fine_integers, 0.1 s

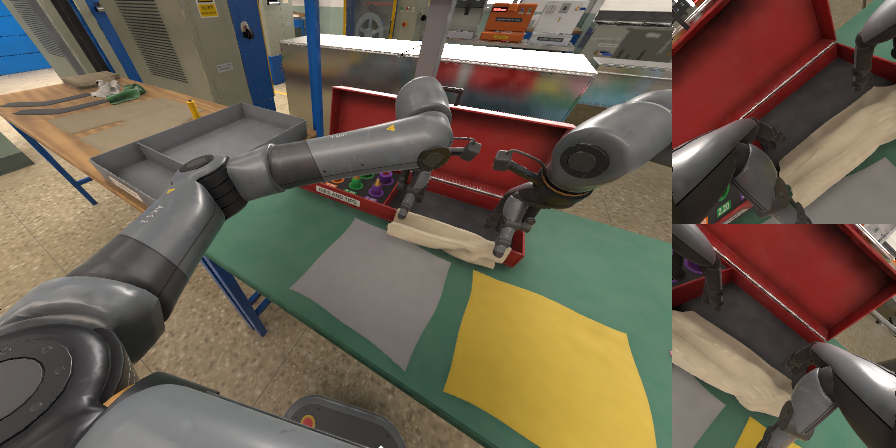R 496 -221 79, -26 8 -96, 92 -28 -27, 96, tips 16 -13 122, 29 102 125, 6 107 125, -13 40 67. L 553 -47 79, -27 7 -96, -92 26 28, 96, tips 17 13 122, 29 -106 123, 6 -107 125, -13 -40 67. Base. Head 14 46. Camera 128 20 418, 68 17 -72, 25 -97 0
49642,-22104,7891,-23319,-17347,2377,9600,1635,-1306,12176,2862,10180,12484,560,10676,12489,-1310,4015,6653,55268,-4695,7863,17782,-23494,-3290,9600,1658,1267,12185,2909,-10630,12337,560,-10720,12475,-1310,-4016,6655,0,0,0,2490,7981

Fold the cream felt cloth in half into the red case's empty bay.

49469,-22032,7794,-23031,-17112,2841,9600,1648,-1307,12192,2958,10587,12310,560,10697,12485,-1329,4013,6664,54997,-4636,7769,17562,-23195,-3863,9600,1678,1339,12153,2855,-10630,12340,560,-10742,12472,-1329,-4014,6667,-11,0,5,2494,7978
